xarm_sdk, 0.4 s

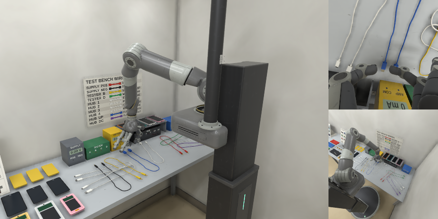R 594 78 55, 0 1 -100, -19 98 1, 29, tips 0 -27 158, 30 125 157, 0 25 160, -30 125 157. Base. Camera -559 854 721, 71 -64 -30, -67 -74 1
arm.set_servo_cartesian([593.7, 78.3, 54.9, 179.4, -0.1, -169.3])
arm.set_gripper_position(159)
arm.move_thumb(0.0, -27.0, 158.0)
arm.move_index(30.3, 124.7, 156.9)
arm.move_middle(0.0, 24.9, 160.5)
arm.move_ring(-30.3, 124.7, 156.9)
base.move(0.0, 0.0, 0.0)

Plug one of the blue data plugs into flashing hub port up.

arm.set_servo_cartesian([594.8, 87.0, 50.8, 179.0, 0.2, -169.0])
arm.set_gripper_position(158)
arm.move_thumb(0.0, -27.0, 158.3)
arm.move_index(30.3, 125.0, 156.5)
arm.move_middle(0.0, 24.8, 160.6)
arm.move_ring(-30.3, 125.0, 156.5)
